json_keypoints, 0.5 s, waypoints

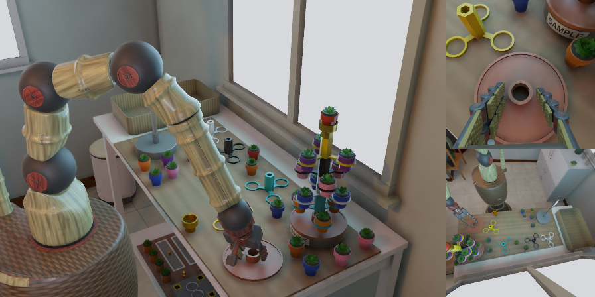R 378 -377 44, 48 14 -87, 28 -96 0, 55. Base. Camera -475 -963 992, 68 54 -50, 62 -79 -2
{"arm": {"points": [321.0, -394.0, 147.8, 367.5, -341.1, 43.7, 388.6, -412.8, 43.5]}, "base": [0.0, 0.0, 0.000]}

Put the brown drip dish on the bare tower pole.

{"arm": {"points": [321.2, -394.0, 148.5, 370.4, -350.3, 44.3, 386.1, -403.8, 44.2]}, "base": [-0.2, -0.2, 0.000]}
